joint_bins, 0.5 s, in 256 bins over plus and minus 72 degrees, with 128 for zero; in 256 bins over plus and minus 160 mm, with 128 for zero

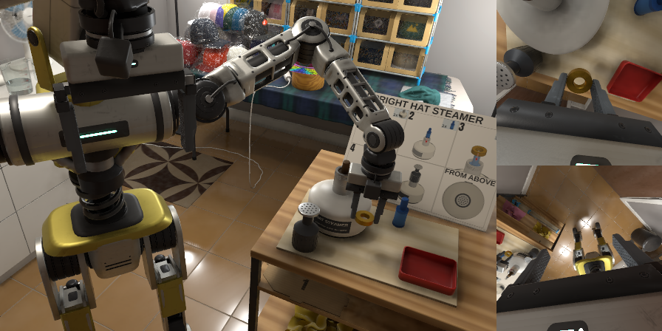R joints 143 -2 -110 53 144 -106 54, 403 24 494, 0 0 -100, 0 -100 0, 110. L joints 30 113 -58 105 105 -62 132, 259 544 125, 0 -1 -100, 68 74 -1, 42. Torso joints 480. Base. Camera 824 -39 735, -76 37 -54, 42 91 3

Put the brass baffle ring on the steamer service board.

128 128 128 128 128 128 128 255 120 104 131 115 111 132 137 74 128 128 128 128
